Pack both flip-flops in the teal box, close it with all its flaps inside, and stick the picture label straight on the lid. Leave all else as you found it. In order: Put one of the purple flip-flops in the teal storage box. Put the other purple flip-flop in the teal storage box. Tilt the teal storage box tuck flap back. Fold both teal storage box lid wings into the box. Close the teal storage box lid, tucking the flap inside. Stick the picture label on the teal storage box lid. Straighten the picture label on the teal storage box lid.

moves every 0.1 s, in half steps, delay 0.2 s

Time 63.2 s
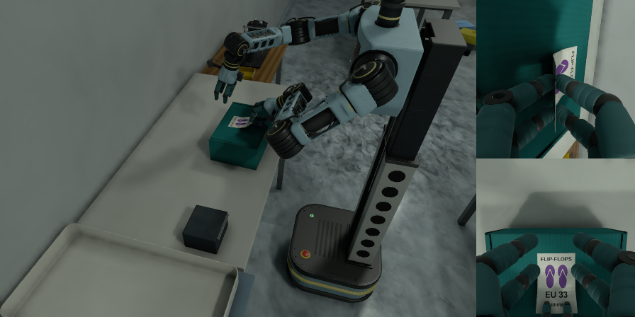C543 R483680539476597508532500595033t518475631i519525631m481525631r481475631e557636581 L513701529427564525439423521000t519505631i519493631m481493629r481505630e533657443

hold
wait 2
L503500497
hold
hold
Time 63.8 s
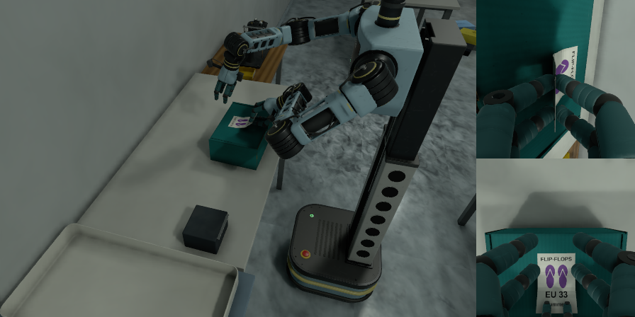C543 R483680539476597508532500595033t518475631i519525631m481525631r481475631e557636581 L513701529427564525439423521000t519505631i519493631m481493629r481505630e533658443

hold
R508520497e506518497 L501498499
R517542494
R527572492
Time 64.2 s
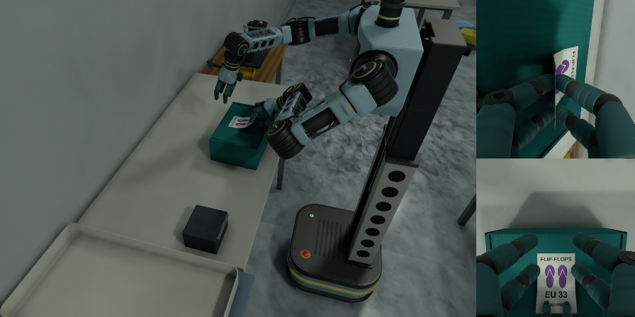C543 R483680539476597508532500595033t518475631i519525631m481525631r481475631e557636581 L513701529427564525439423521000t519505631i519493631m481493629r481505630e533658442

R532588489
R532592489
R528584491
R524574492
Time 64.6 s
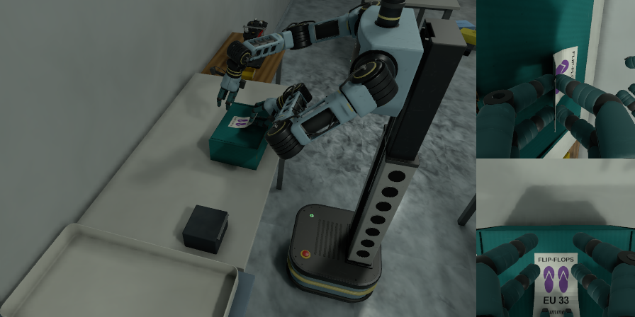C543 R486690538476597508532500595033t518475631i519525631m481525631r481475631e559641581 L513701529427564525439423521000t519505631i519493631m481493629r481505630e533658442

R517562494
R511542497
hold
hold
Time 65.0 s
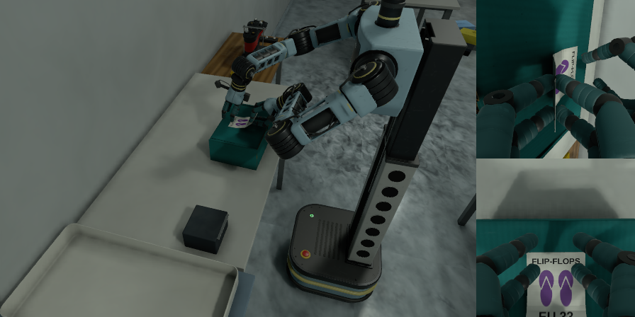C543 R490702537476597508532500595033t518475631i519525631m481525631r481475631e562646581 L513701529427564525439423521000t519505631i519493631m481493629r481505630e533658442

hold
hold
hold
R501504499
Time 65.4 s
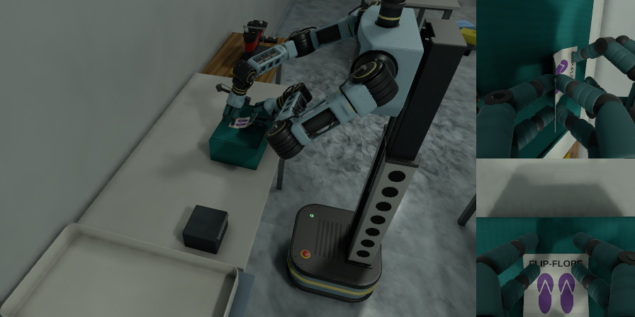C543 R490705536476597508532500595033t518475631i519525631m481525631r481475631e562647581 L513701529427564525439423521000t519505631i519493631m481493629r481505630e533658442

Rm500501500
R503506500
hold
R501506501r500499501
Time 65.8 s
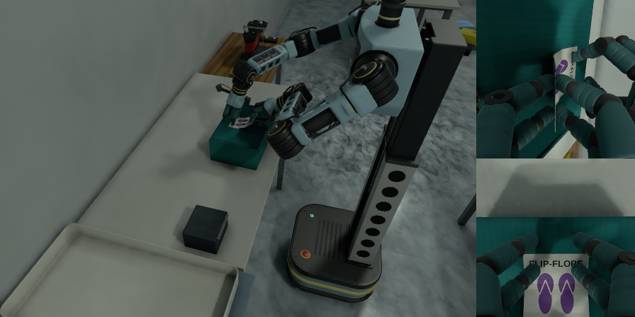C543 R490705536476597508532500595033t518475631i519525631m481525631r481475631e562647581 L513701529427564525439423521000t519505631i519493631m481493629r481505630e533658442

hold
Rm500501501
R501506501
hold
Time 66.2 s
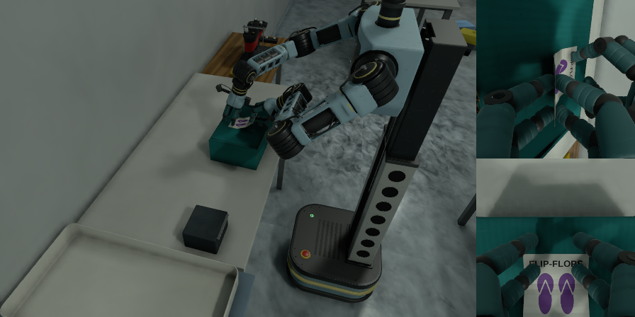C543 R490705536476597508531500595033t518475631i519525631m481525631r481476631e562647581 L513701529427564525439423521000t519505631i519493631m481493629r481505630e533658442

hold
Lt500496498i500507497m500504498r500496498
Rr500498501 Lt500501500i500501500m500501500r500501500
Lt500502500i500498500m500498500r500502500
Lt500504500i500495500m500496500r500504500
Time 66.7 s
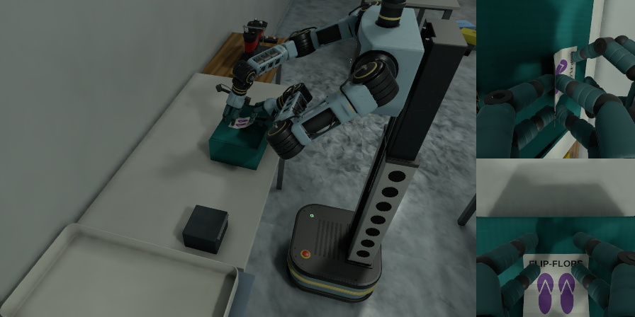C543 R490705536476597508532500595033t518475631i519525631m481525631r481475631e562647581 L513701529427564525439423521000t519505631i519493631m481493629r481505630e533658442

Lt500512500i500488500m500488501r500510500
Lt500517500i500481500m500482501r500515500
Lt500513500i500481499m500487501
Li500484499m500494501
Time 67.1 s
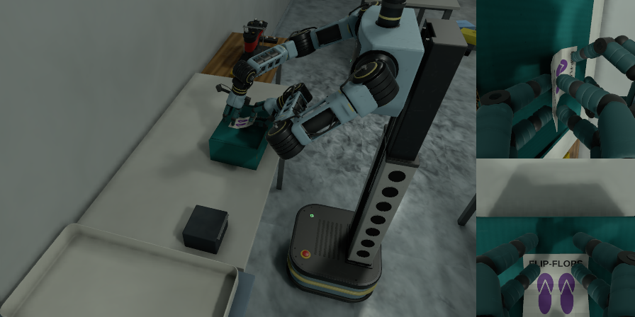C543 R490705536476597508532500595033t518475631i519525631m481525631r481475631e562647581 L513701529427564525439423521005t519510631i519489631m481489630r481510631e533658442

Rm500502501 Li500489498r500504500
Li500493499
L513498495i500496499
L525498491i500498500
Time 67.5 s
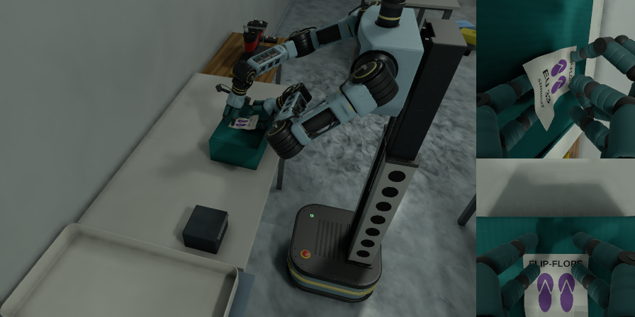C543 R490705536476597508531500595033t518475631i519525631m481525631r481475631e562647581 L513701529427564525440423521035t519523631i519472631m481477631r481522631e533657442

L536498488i500499500
L545498484i500500501
L546498483i500501501
L546498483499500499500i500501500
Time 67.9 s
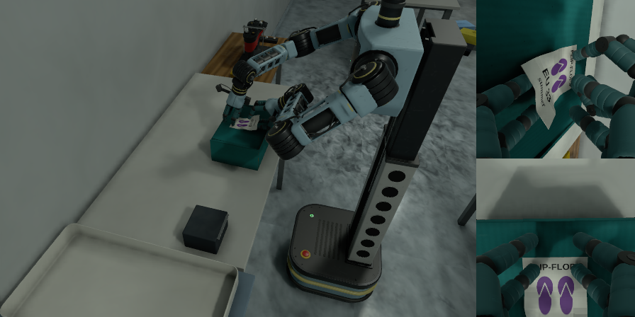C543 R490705536476597508531500595033t518475631i519525631m481524631r481475631e562647581 L515701528427564525440423521036t519523631i519471630m481477631r481523631e533658442

Rm500503501 L538500486i500502500
Rr500499500 Li500505500
R500506500 L511500497
hold
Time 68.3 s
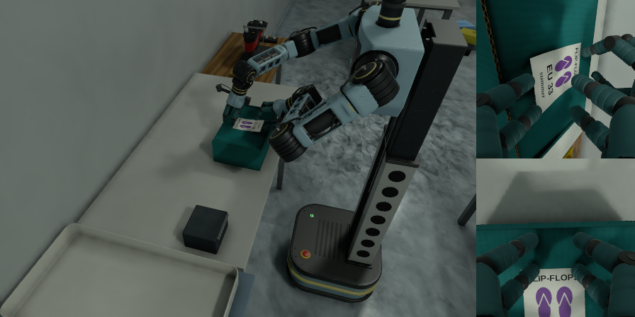C543 R490705536476597508532500595033t518475631i519525631m481524631r481475631e562647581 L522701526427564525439423521034t519523631i519472631m481477631r481523631e535660441

hold
hold
R506498500500500503500r500499500 L504496479t500506500i500495500m500494500r500506500
R510492498m500503501 L503490456t500515500i500485500m500485500r500515500
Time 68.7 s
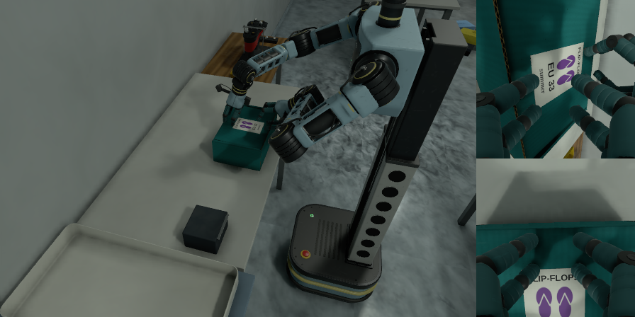C543 R490705536476597508532500595033t518475631i519525631m481525631r481475631e562647580 L524701525427564525439423521030t519523631i519476631m481477631r481523631e535660441

R527492492 L499486425i500486500m500485500
R543496486 L491480404r500511500
R543504486m500499500r500501500 L477478388
R532514489m500498499 L461476378
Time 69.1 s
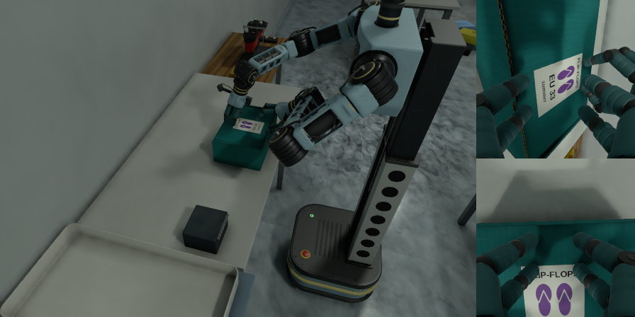C543 R492705536475597508532500595033t518475631i519525631m481527632r481474631e563647582 L523700518428564525439424521054t519536631i519465631m481465631r481534631e535659436

R515514495 L447476376
R507510498 L441478379
R507502498 L444480393
R514494497 L456484412
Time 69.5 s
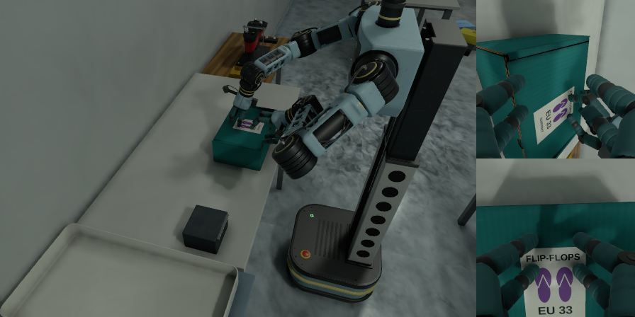C543 R497705534475596508532500595033t518475631i519525631m481526631r481475631e565649584 L517696499428564525439423521059t519538631i519463631m481462631r481538631e536650416

R529492492m500498500 L473488444
R542494487m500499500
R542504487 L497496489
R531516493
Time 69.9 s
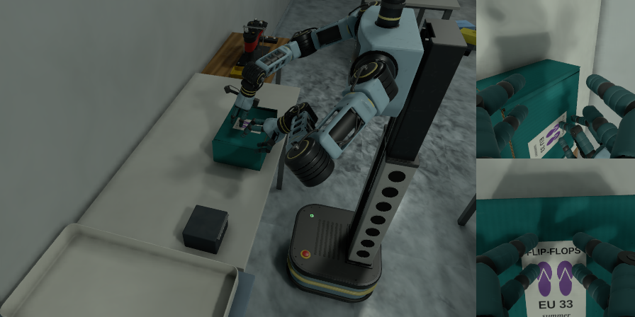C543 R499705533475596508532500595033t518475631i519525631m481525631r481475631e565649584 L510694486428564525439423521059t519538631i519462631m481462631r481538631e541640399

R517516497
hold
R510502498 L501500501
R514494497m500501501
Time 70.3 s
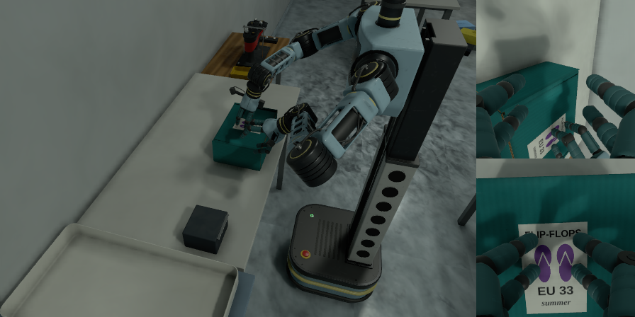C543 R503706532475596508532500595033t518475631i519525631m481524631r481475631e567650586 L510694485428564525439423521059t519538631i519462631m481462631r481538631e542638398

R529492492
R542494487
R542504487
R529514492
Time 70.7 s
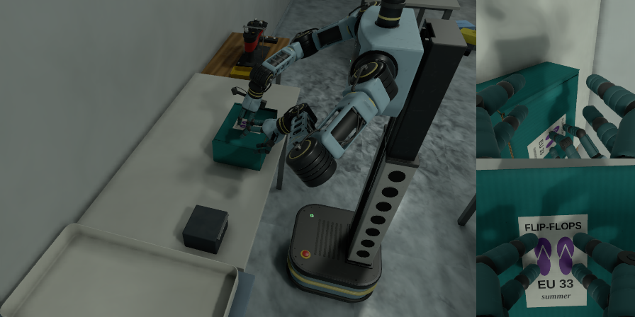C543 R506705531475596508532500595033t518475631i519525631m481525631r481475631e567651586 L510694485428564525439423521059t519538631i519462631m481462631r481538631e542639398

R517516497
hold
hold
hold
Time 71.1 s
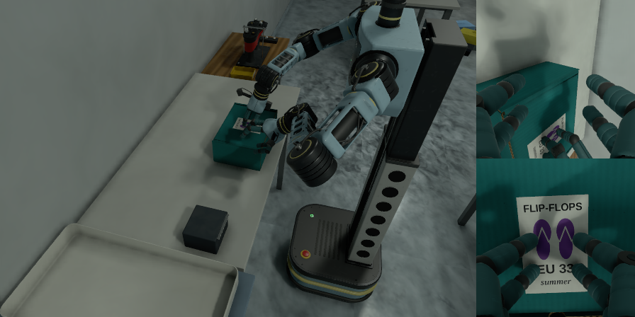C543 R510706530475596508532500595033t518475631i519525631m481525631r481475631e568652587 L510694485427564525439423521059t519538631i519462631m481462631r481538631e542638398

hold
R503488500t500488500i500512500m500513500r500486500
R503460503t500484500i500516500m500520500r500480500
R500420514m500522499r500477499
R501388528m500510500r500490500e492466526
R500372550m500501500r500499500
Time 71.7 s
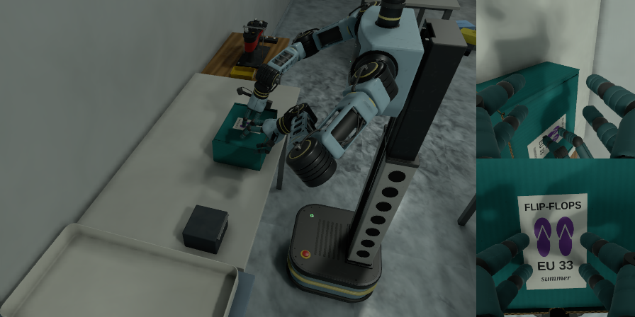C543 R510703530475597508532500595054t518464631i519535631m481537631r481463631e568651587 L510694485428564525439423521059t519538631i519462631m481462631r481538631e542639398

R499372565
R498388567m500497500r500503500
R499410557r500502500
R500442538
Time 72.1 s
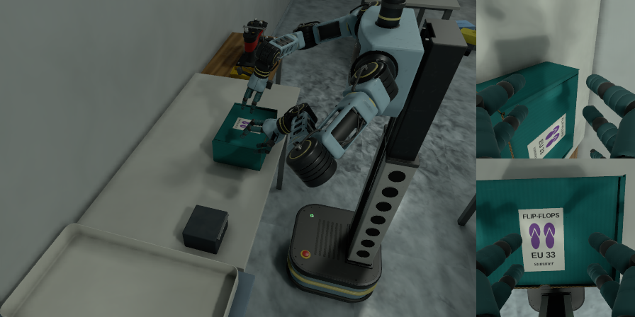C543 R510684537475596508532500595064t518460631i519540631m481542631r481458631e568645593 L510694485428564525439423521059t519538631i519462631m481462631r481538631e542639398

hold
hold
hold
hold
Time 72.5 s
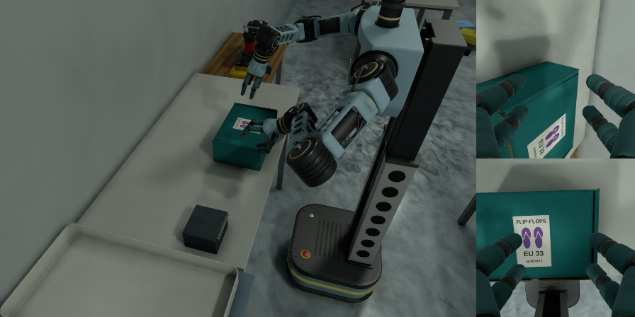C543 R510675543475596508531500595064t518460631i519540631m481541631r481459631e568640598 L510694485428564525439423521059t519538631i519462631m481462631r481538631e542639398

hold
hold
hold
hold
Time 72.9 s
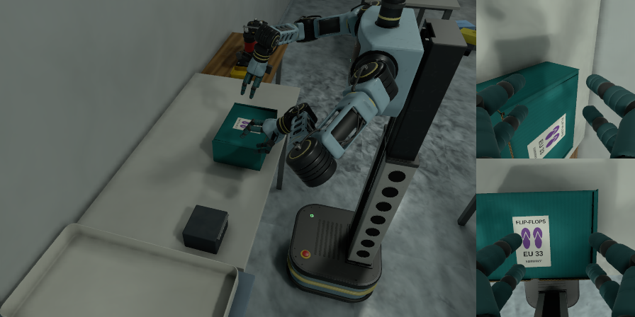C543 R510675543475596508532500595064t518460631i519540631m481541631r481459631e568640598 L510694485428564525439423521059t519538631i519462631m481462631r481538631e542639398

hold
hold
hold
hold
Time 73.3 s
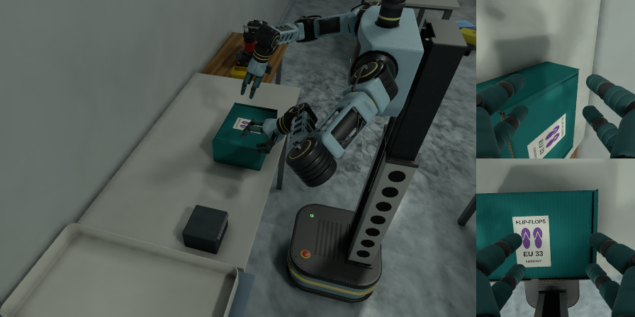C543 R510675543475596508532500595064t518460631i519540631m481541631r481459631e568640598 L510694485428564525439423521059t519538631i519462631m481462631r481538631e542639398

done
